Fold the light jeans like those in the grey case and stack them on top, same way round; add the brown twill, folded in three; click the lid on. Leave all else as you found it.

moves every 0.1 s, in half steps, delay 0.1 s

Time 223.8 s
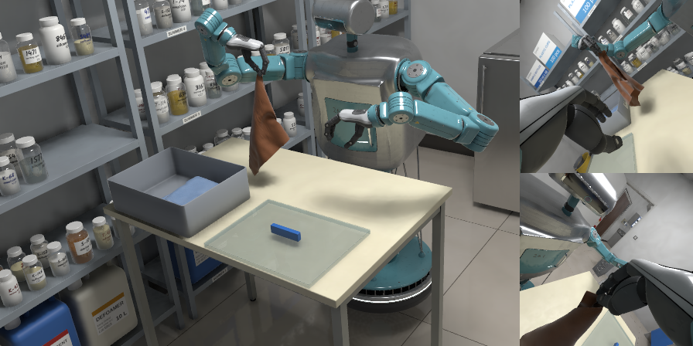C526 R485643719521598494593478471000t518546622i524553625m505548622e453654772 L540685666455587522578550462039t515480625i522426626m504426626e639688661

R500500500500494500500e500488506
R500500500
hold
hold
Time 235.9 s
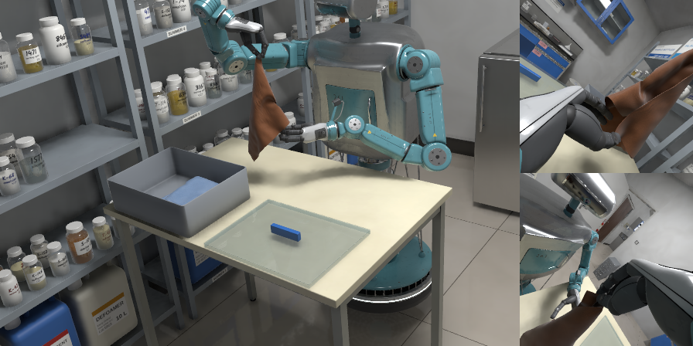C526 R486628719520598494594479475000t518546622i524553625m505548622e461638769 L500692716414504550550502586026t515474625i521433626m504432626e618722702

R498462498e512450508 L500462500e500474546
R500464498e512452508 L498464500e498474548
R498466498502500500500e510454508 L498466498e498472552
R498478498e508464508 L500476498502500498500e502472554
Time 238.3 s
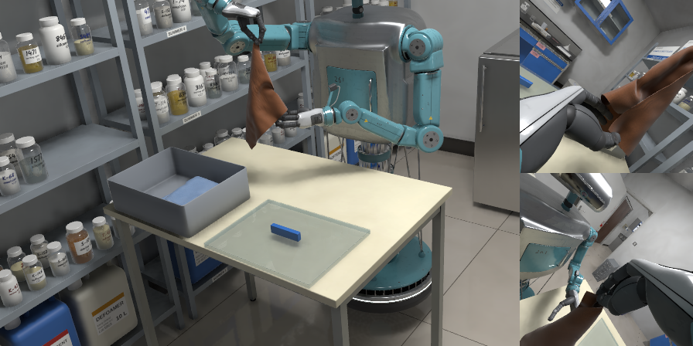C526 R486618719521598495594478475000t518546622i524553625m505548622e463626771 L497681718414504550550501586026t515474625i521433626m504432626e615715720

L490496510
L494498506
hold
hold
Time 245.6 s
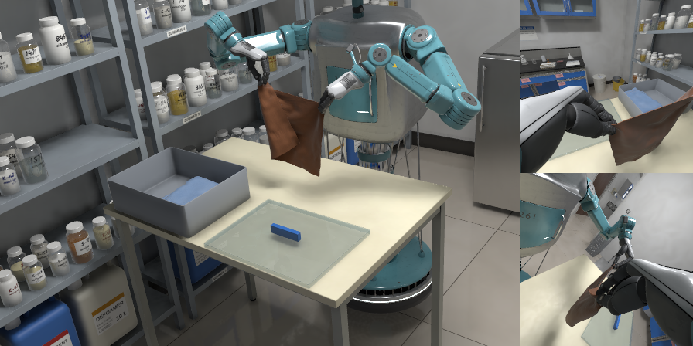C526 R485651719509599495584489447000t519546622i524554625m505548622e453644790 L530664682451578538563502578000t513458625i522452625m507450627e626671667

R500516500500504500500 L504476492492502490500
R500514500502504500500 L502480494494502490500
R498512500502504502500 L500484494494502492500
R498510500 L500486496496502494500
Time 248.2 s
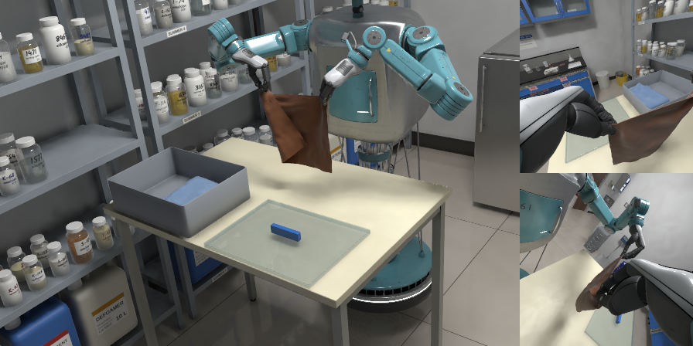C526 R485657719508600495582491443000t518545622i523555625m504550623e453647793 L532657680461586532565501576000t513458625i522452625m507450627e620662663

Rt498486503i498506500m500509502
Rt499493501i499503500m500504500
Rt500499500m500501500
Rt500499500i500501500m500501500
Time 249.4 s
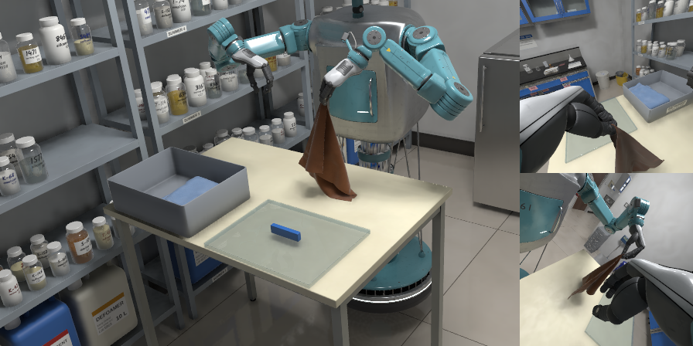C526 R485657719508600495582491443026t515526624i521568625m504567625e453647793 L532657680461586532565501576000t513458625i522452625m507450627e620662663

R500500502 L500498502498502498500
R498498504t500499500m500501500 L498494502498504498500
R494494506498502500500 L498488506496508498500
R490492508498504498500 L498484508494514498500
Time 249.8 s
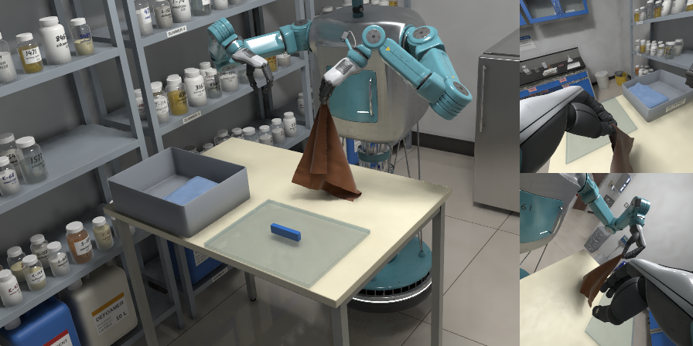C526 R485657719508600495581491443028t515526624i521568625m504568625e453647793 L531656680463587532566501575000t513458625i522452625m507450627e619662663

R488490510498504496500 L496478512492518498500
R484488514498506496500i500501500 L494474514492522498500
R482486516496506496500 L494472516490526498500
R482486516496506496500 L496472516488526498500
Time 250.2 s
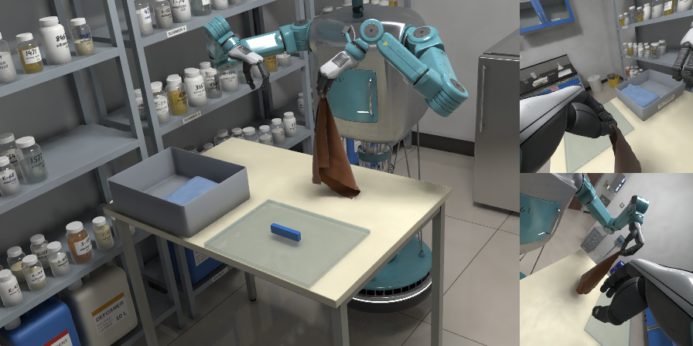C526 R482654722510599493579488440028t515525624i521569625m504569625e452647796 L531652683468589532576504565000t513457625i522452625m507450627e616659662

R482490516496506494500 L496472516488526498500
R482492516496508494500 L496474516490526498500
R482496516494508494500 L494476516490526500500
R482502516494506494500 L494478516490526502500
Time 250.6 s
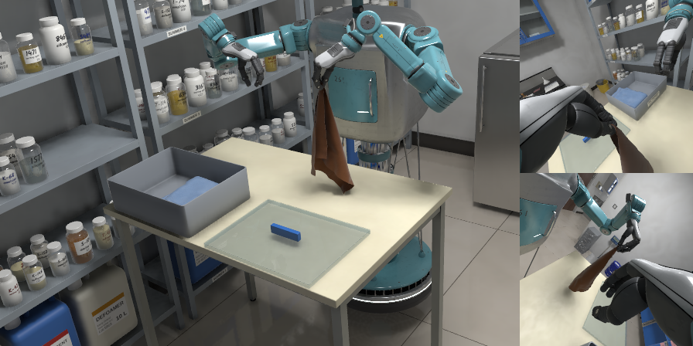C526 R478652725514598488575482436029t515525624i521569625m504569625e451648803 L530645686476593530588508546000t513457625i522452625m507449627e611654661

R484506514494506494500 L496480516490528502500
R484506514494508494500 L496480516490528502500
R486510516494508494500 L496482514490526502500
R486512514494506494500 L496484514490526502500
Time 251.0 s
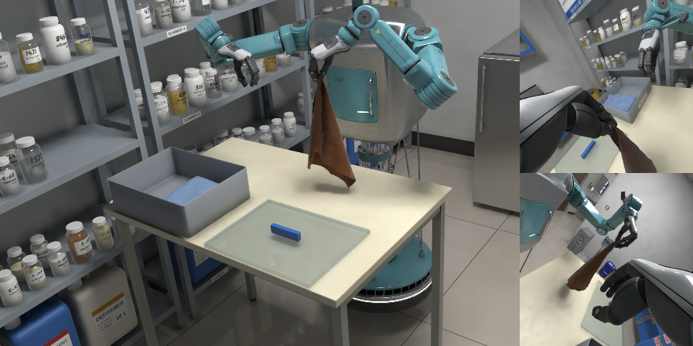C526 R475653728517597483571476434029t515525624i521569625m504569625e451650808 L529642689480594527595511530000t512457625i522452625m507449627e608652661

R486514514494506494500 L496486516490526502500
R488516514494508494500 L496490514492528502500
R490520514494508492500 L496490514492528504500
R490522514494506494500 L498490516492528504500m498515492
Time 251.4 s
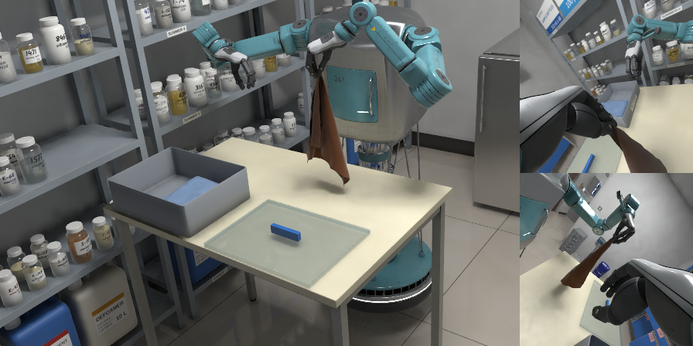C526 R472656731521595478566470431029t515525624i521569625m504569625e451653815 L528639692484596524599514509000t512457625i522452625m507449627e605650662

R490522512494506494500 L498492514492528504500
R490524510494506494500 L496492514492528504500
R492524510494504494500 L496492514492526506500
R492524510494504496500 L498492514492528506500
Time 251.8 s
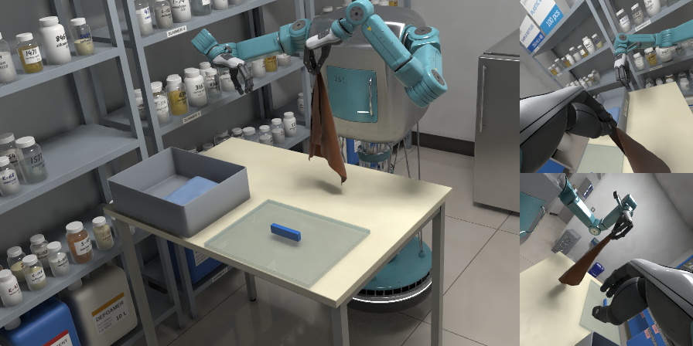C526 R470661733524593473562464430029t515525624i521569625m504569625e452655822 L528637695485597521598517488000t511457625i521452625m504449628e602650662

R494526508494506496500 L498494514494528506500
R494526508494506496500 L496494514494528506500
R496526508494504496500 L496496514494528506500
R496526508496504496500 L498494514494528506500
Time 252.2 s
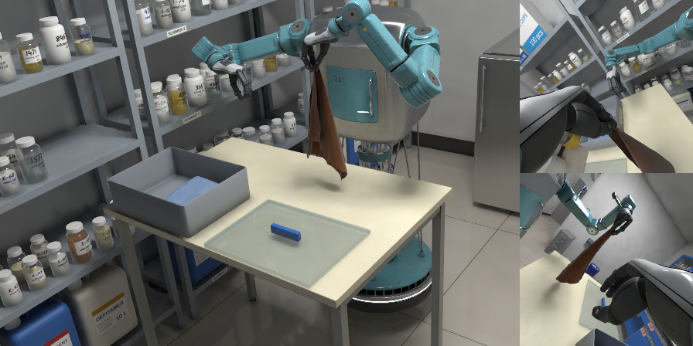C526 R469666734526591468558459430029t515525624i521569625m504569625e454658829 L527636698485597520592521468000t511457625i521452625m504448628e598650663

R496526506496504496500 L498494512494528506500t508469485
R496526506494504496500 L498496512496528506500
R498526506494504496500 L498498512496528506500
R500526506496502496500 L498498512496528508500
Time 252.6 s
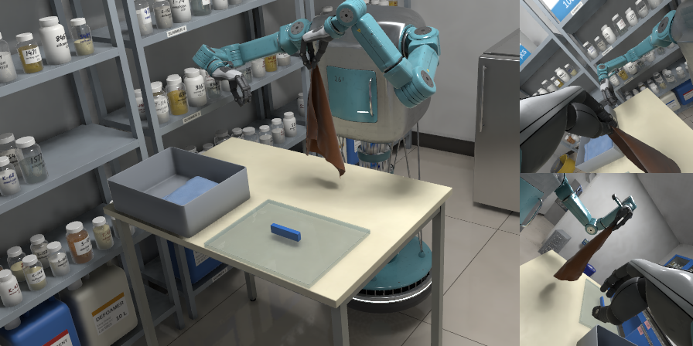C526 R468672736528589463554454430029t515525624i521569625m504569625e456660835 L527635701485597519581523446000t509455624i521454624m504446629e594650665

R498526506496502496500e506498518 L498496512496528508500
R498526504496504498500 L498498512496528506500
R498524504496504498500 L498498510496526506500t510473487
R498520504 L498498508498520506500i498515492
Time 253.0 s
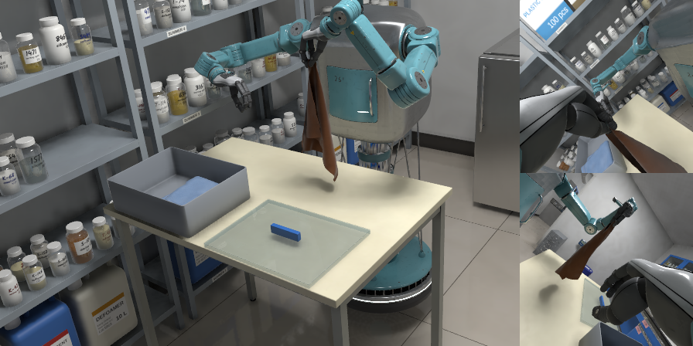C526 R468677737529587461552451430029t515525624i521569625m504569625e457659837 L526635703484597519569525432000t508452623i521456623m504444630e591651666

R498512502498500498500 L500500504500514504500
R500506500 L500500502500508500500
L500500502m501520489
hold
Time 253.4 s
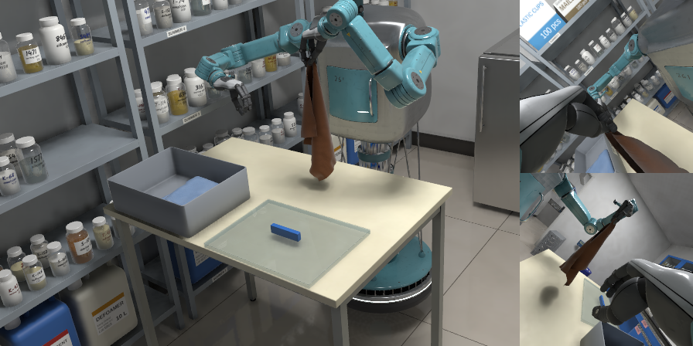C526 R468679737530586459551450430029t515525624i521569625m504569625e458660839 L526634704484597520562526426000t508451622i520460621m504444630e588651667

hold
hold
hold
Li499509495
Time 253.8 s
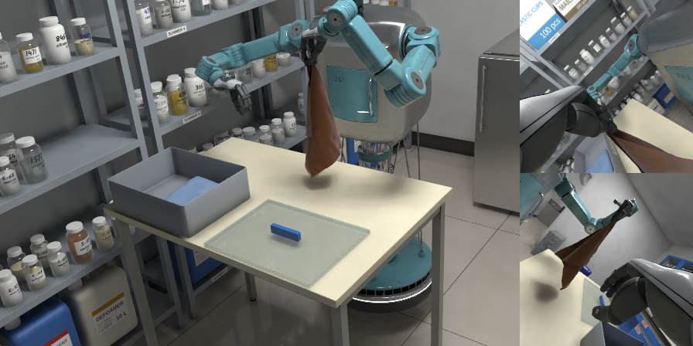C526 R468679737530586459551450430029t515525624i521569625m504569625e458660839 L526635704484597520562526426000t508449621i520461621m506442630e588651667

hold
R500502500
hold
hold
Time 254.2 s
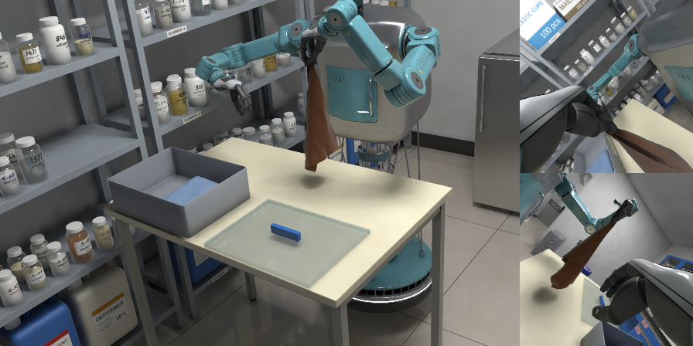C526 R468680737530586459551450430029t515525624i521569625m504569625e458660839 L526634704484597520562526426000t508448621i520461621m506442630e588651667

hold
hold
hold
hold
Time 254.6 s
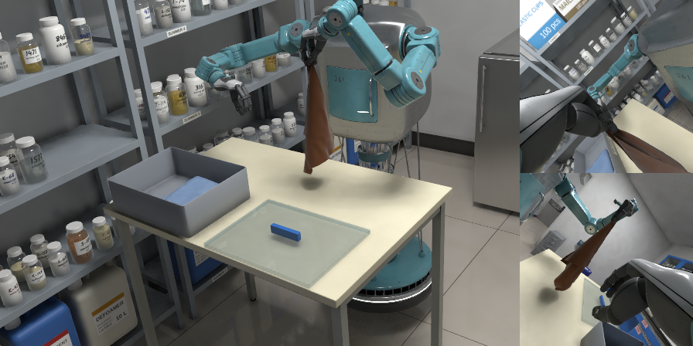C526 R468680737530586459551450430029t515525624i521569625m504569625e458660839 L526634704484597520562526426000t508448621i520461621m506442630e588651667

hold
hold
hold
hold
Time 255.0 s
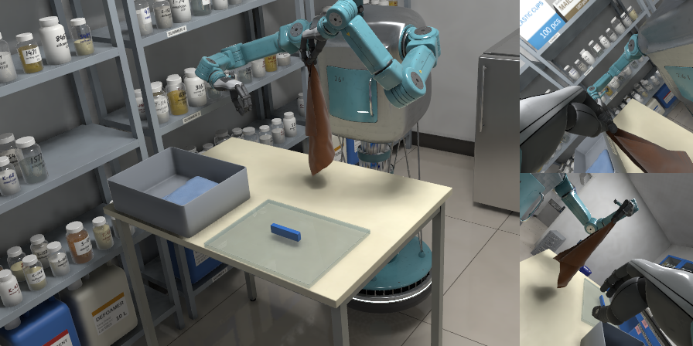C526 R468680737530586459551450430029t515525624i521569625m504569625e458660839 L526634704484597520562526426000t508448621i520461621m506442630e588651667

hold
hold
hold
hold
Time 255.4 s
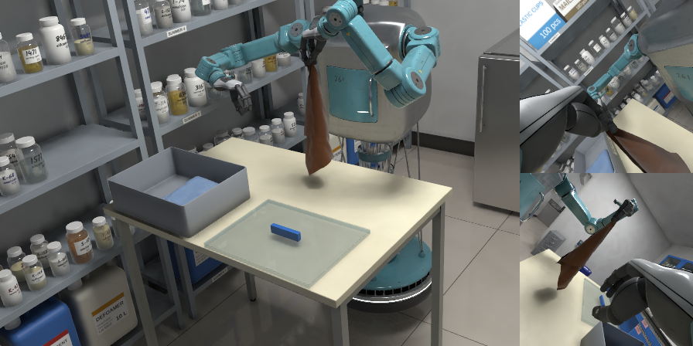C526 R468680737530586459551450430029t515525624i521569625m504569625e458660839 L526634704484597520562526426000t508448621i520461621m506442630e588651667

hold
hold
hold
hold
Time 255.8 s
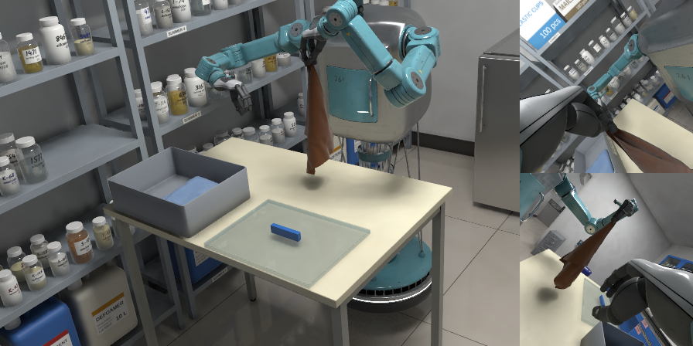C526 R468680737530586459551450430029t515525624i521569625m504569625e458660839 L526634704484597520562526426000t508448621i520461621m506442630e588651667

hold
hold
hold
hold
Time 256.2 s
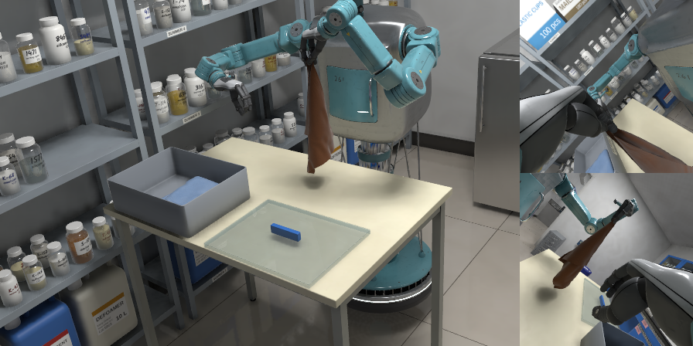C526 R468680737530586459551450430029t515525624i521569625m504569625e458660839 L526634704484597520562526426000t508448621i520461621m506442630e588651667

hold
hold
hold
hold
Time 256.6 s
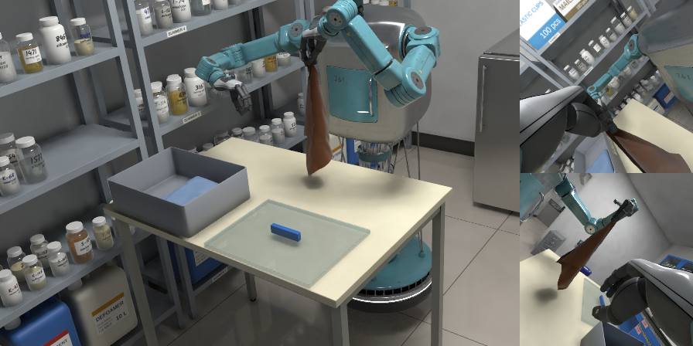C526 R468680737530586459551450430029t515525624i521569625m504569625e458660839 L526634704484597520562526426000t508448621i520461621m506442630e588651667

hold
hold
hold
hold
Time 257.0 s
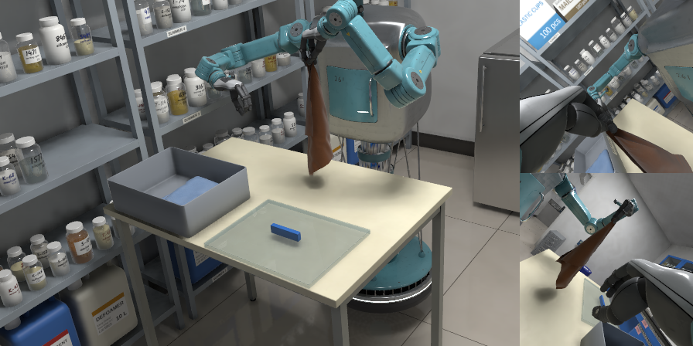C526 R468680737530586459551450430029t515525624i521569625m504569625e458660839 L526634704484597520562526426000t508448621i520461621m506442630e588651667

hold
hold
hold
hold
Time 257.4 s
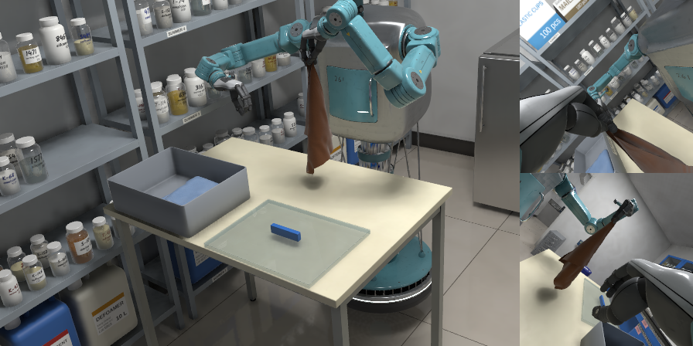C526 R468680737530586459551450430029t515525624i521569625m504569625e458660839 L526634704484597520562526426000t508448621i520461621m506442630e588651667

hold
hold
hold
hold
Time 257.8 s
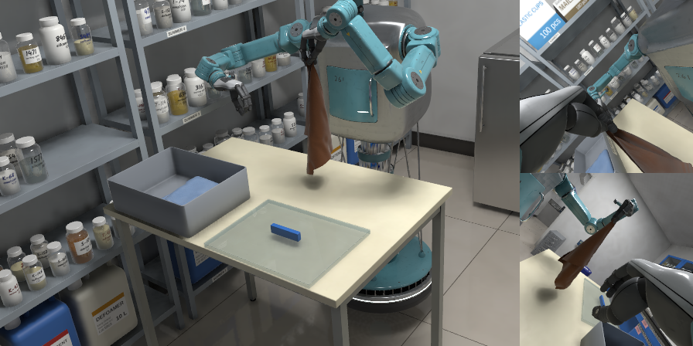C526 R468680737530586459551450430029t515525624i521569625m504569625e458660839 L526634704484597520562526426000t508448621i520461621m506442630e588651667

hold
hold
hold
hold
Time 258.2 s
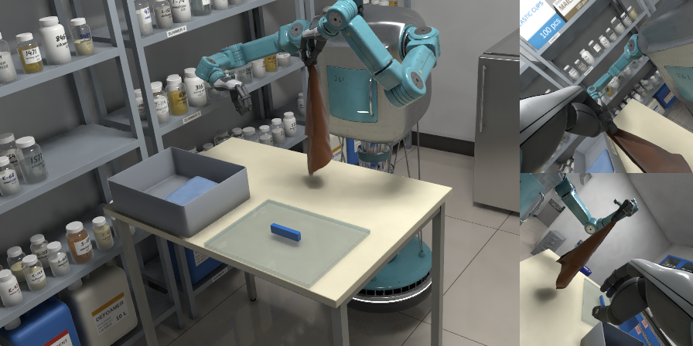C526 R468680737530586459551450430029t515525624i521569625m504569625e458660839 L526634704484597520562526426000t508448621i520461621m506442630e588651667

hold
hold
hold
hold
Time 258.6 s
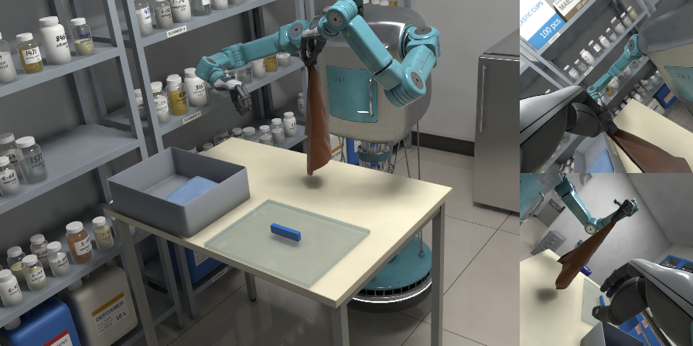C526 R468680737530586459551450430029t515525624i521569625m504569625e458660839 L526634704484597520562526426000t508448621i520461621m506442630e588651667

hold
hold
hold
hold
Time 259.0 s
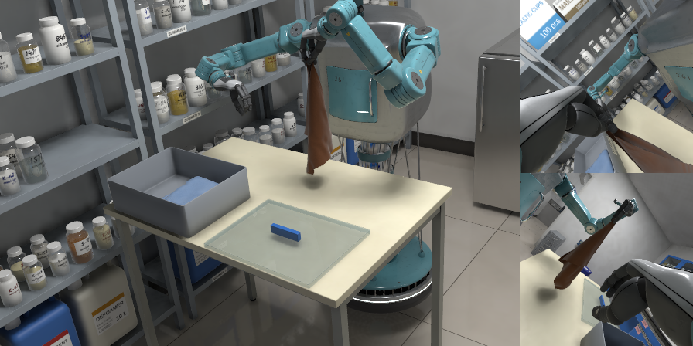C526 R468680737530586459551450430029t515525624i521569625m504569625e458660839 L526634704484597520562526426000t508448621i520461621m506442630e588651667

hold
hold
hold
hold
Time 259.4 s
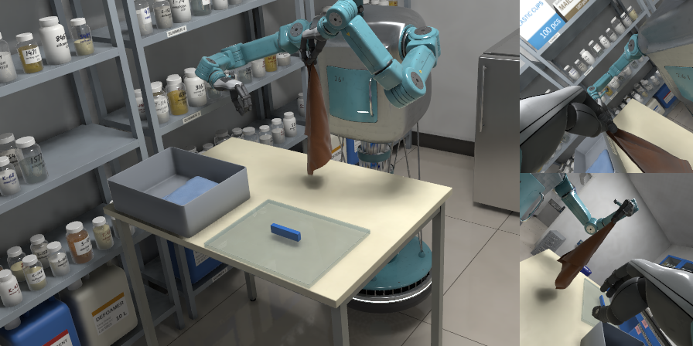C526 R468680737530586459551450430029t515525624i521569625m504569625e458660839 L526634704484597520562526426000t508448621i520461621m506442630e588651667

hold
hold
hold
R502500498 L500500500500502502500
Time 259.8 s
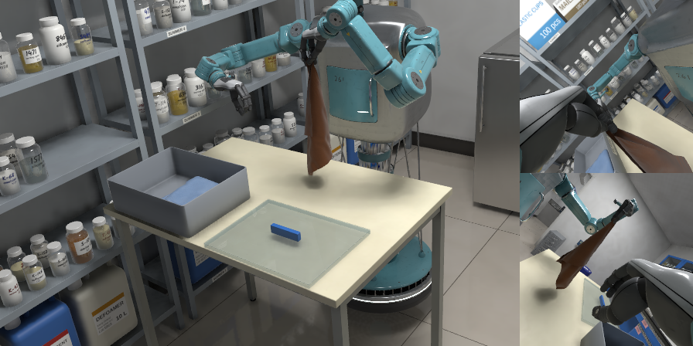C526 R468680737530586459551450430029t515525624i521569625m504569625e458660839 L526634704484597520562526426000t508448621i520461621m506442630e588651667

R502500496502500500500t501499500 L500500502
R504498492504498500500 L500500504500504500500
R506498490506496500500 L500500506500506500500
R510500486508494500500 L498500508500508500500
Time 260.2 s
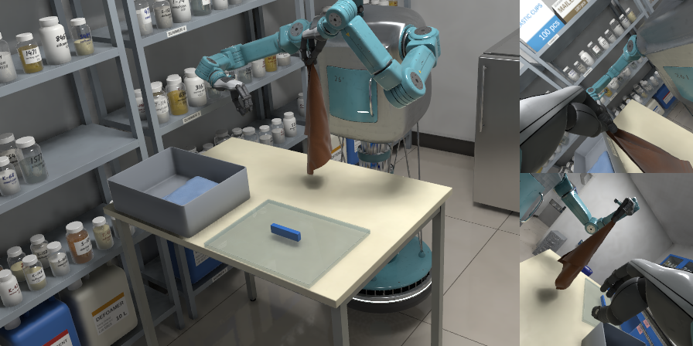C526 R469679735530587462552451430029t515524624i521569625m504569625e457661836 L526634705484596521560526424000t508448621i520461621m506442630e587651667

R514500482512492498500m500501500 L500500510500510500500
R516500476514490498500 L500500512500514500500
R518498472516488500500 L500500514500516500500
R520498470518484500500 L498500518500518500500t510480490
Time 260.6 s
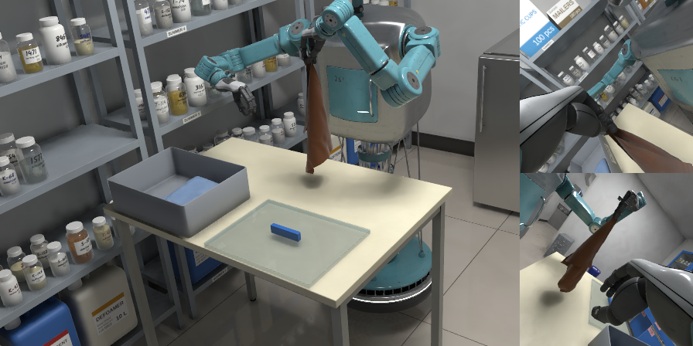C526 R472680731533590473557458429030t515524624i521569625m504570625e455663826 L526634708486596522552526419000t508447621i520461621m506442630e585651669

R524498468520482500500t500499500i500501500 L500500520500518500500
R528500466520482500500 L500500522500522500500e488488504
R530500464522480502500m500501500 L500500524500524500500e492480502
R532500464522480502500 L500500524500524500500e492476502
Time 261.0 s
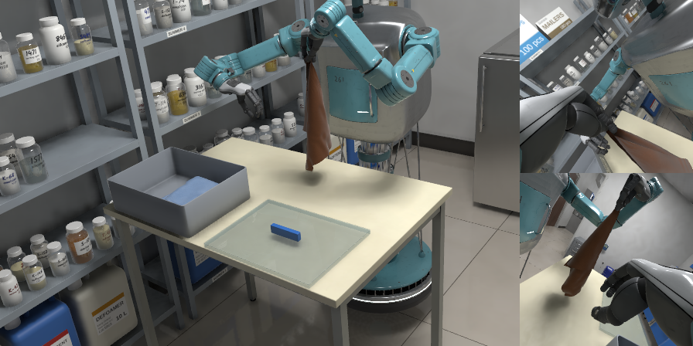C526 R477680726535593489565467432031t515524624i521570625m504570625e454664814 L526635712489596524541526413000t508447621i520462621m506442630e582649670

R532498466520478500500 L498500526500526500500e490476504
R534500468520478500500 L498500528500526500500e488476504
R534500468520478502500t500499500i500501500 L498500528500526500500e488476506
R534500468520476502500 L500500526500526500500e490476506
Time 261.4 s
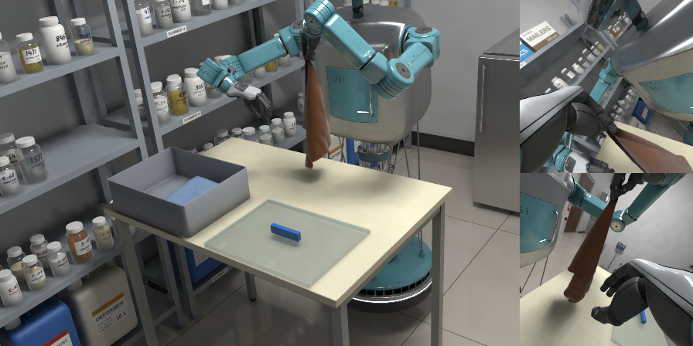C526 R485680719534593512577479440032t515523624i521570625m504571625e455661792 L525635718494597525522526406000t507447621i520462621m506442630e579643671

R534498468520476502500 L500498524500526500500e488474508
R534500470520476502500 L500500522502522500500e486478508
R532502472518478502500 L500500520502520500500e490474506
R530502478514480502500 L500500518500518500500e488478508
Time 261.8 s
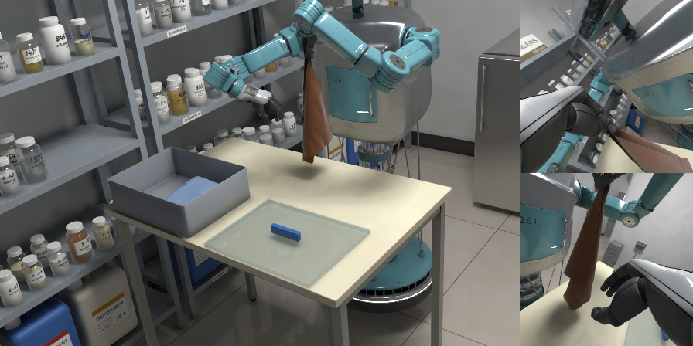C526 R492680713529590531587488452033t515523624i521571625m504571625e462657775 L526635723499596527505527404000t507447621i520462621m506442631e577638672

R528500480512482502500 L500500518500516500500e486484510
R524500484512484502500 L500500516500514500500e490486508
R520500486510486502500 L500500512500512500500e494488506
R516502488508490502500 L500500508500510500500
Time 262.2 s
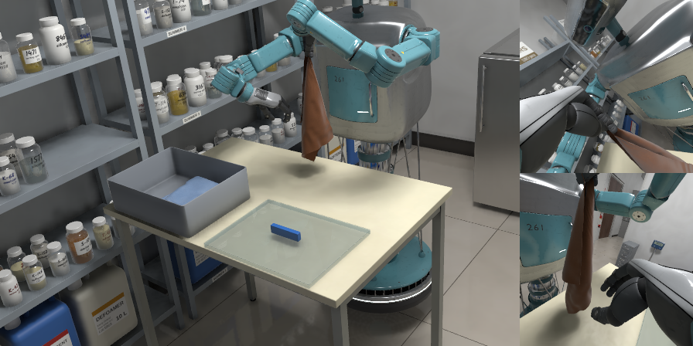C526 R497680710524588542592493462033t515523624i521571625m504571625e468654765 L526635726501596526495526404000t507447621i520462621m506442631e575635674

R512500492506492500500 L498500508500506500500
R508500494504494500500 L498500506500504500500
R506500496e504488492
L500500500500502500500
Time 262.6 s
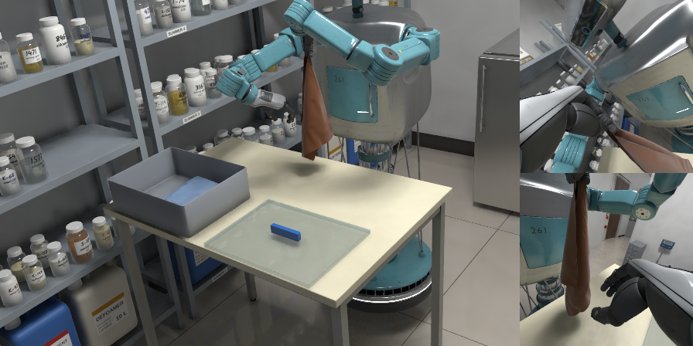C526 R499680709521586546594495466033t515523624i521571625m504571625e471652761 L525635727502596526492526404000t507447621i520462621m506442631e574635675

hold
hold
hold
hold
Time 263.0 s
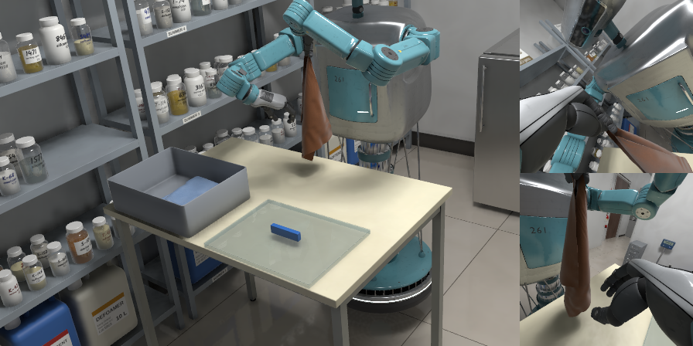C526 R499680709521586546594495466033t515523624i521571625m504571625e471652761 L525635727502596526491526404000t507447621i520462621m506442631e574635675

hold
hold
hold
hold
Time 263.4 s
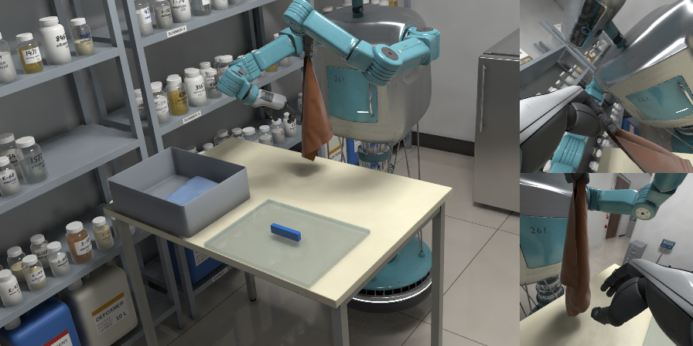C526 R499680709521586546594495466033t515523624i521571625m504571625e471652761 L525635727502596526491526404000t507447621i520462621m506442631e574635675

hold
hold
hold
hold
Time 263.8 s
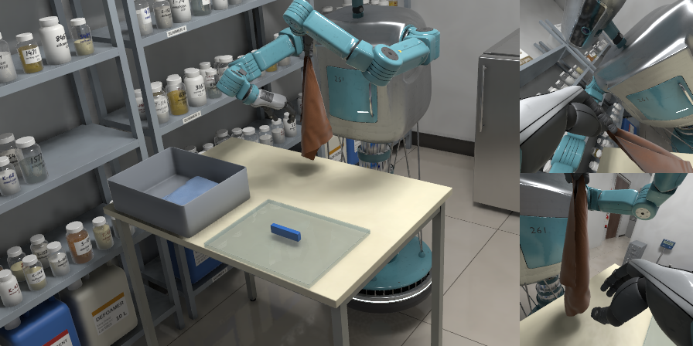C526 R499680709521586546594495466033t515523624i521571625m504571625e471652761 L525635727502596526491526404000t507447621i520462621m506442631e574635675

hold
hold
hold
hold
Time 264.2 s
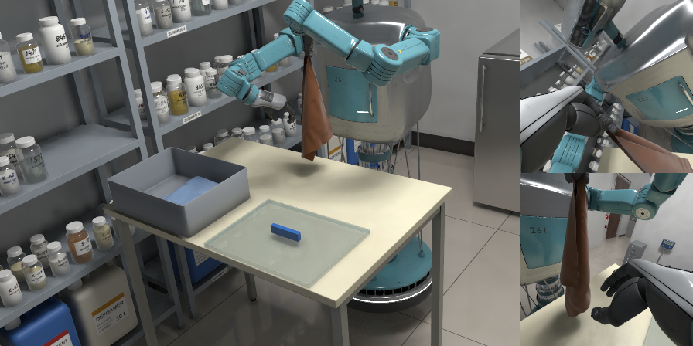C526 R499680709521586546594495466033t515523624i521571625m504571625e471652761 L525635727502596526491526404000t507447621i520462621m506442631e574635675

hold
hold
hold
hold
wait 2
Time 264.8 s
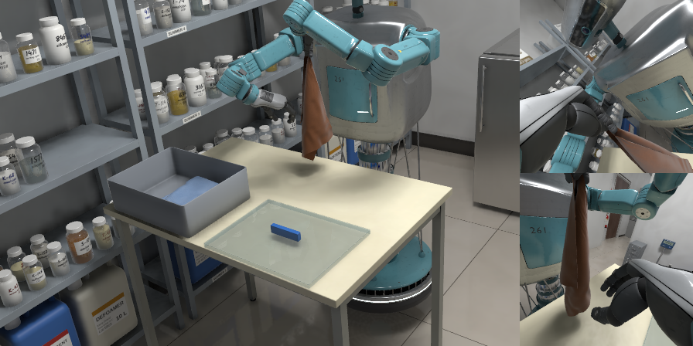C526 R499680709521586546594495466033t515523624i521571625m504571625e471652761 L525635727502596526491526404000t507447621i520462621m506442631e574635675

hold
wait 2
R502500500500498500500
R504500500502498500500e500490498
R506502502504496500500e500486498
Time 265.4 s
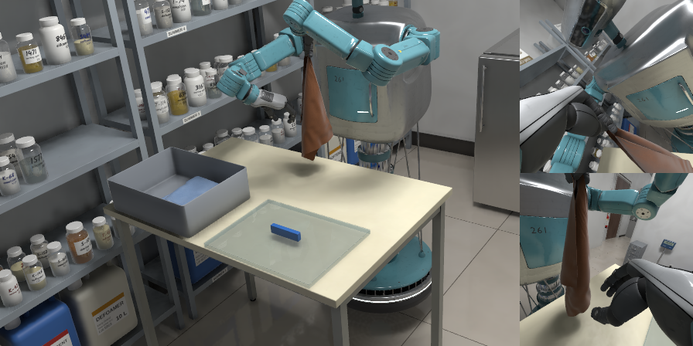C526 R499680709521586546594495467033t515523624i521571625m504571625e471652761 L525635727502596526491526404000t507447621i520462621m506442631e574635675

R506502502504496500500e502488496
R510502502504496500500t500501500i500499500m500499500e504492494
R512502504504494500500e504490494
R514502504506494500500t500502500i500498500m500498500
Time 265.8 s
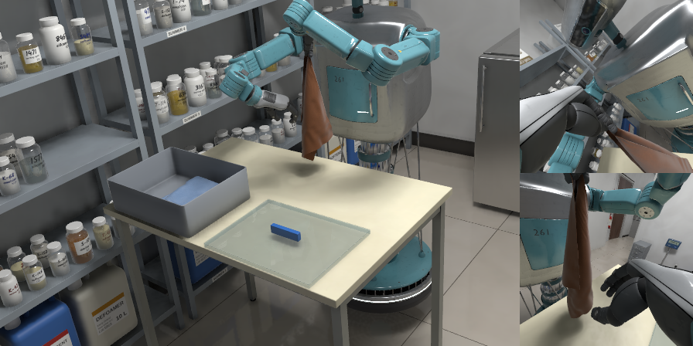C526 R501680710519585549595496469032t515523624i521571625m504570625e471649760 L525634727502596526491526404000t507447621i520462621m506442631e574635675

R514502506506492500500t500504499m500499500
R518504508508490500500t500502500m500498500
R520506512508490500500t500503500i500499500m500499500
R522506514508490500500t500506499i500497499m500498499
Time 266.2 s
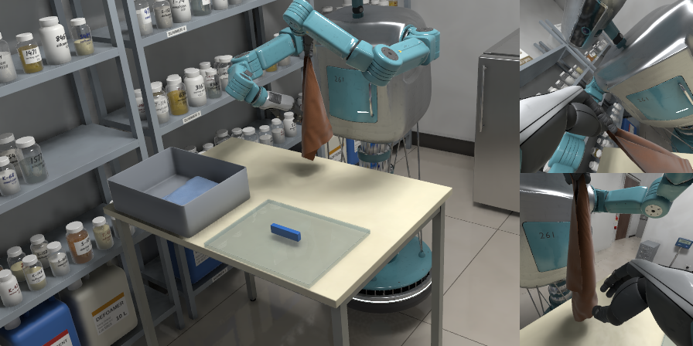C526 R504681712516582555597498475028t515526624i521569625m504569625e473649758 L525635727502596526491526404000t507447621i520462621m506442631e574635675

R520506516508492502500t500501500i500499500m501500500
R520506518508492502500t500504499i500497500m500498500e500500500
R520506520506494500500t500498501i500501501m500499501e494500506
R520506520t500501500m499500500e488504512
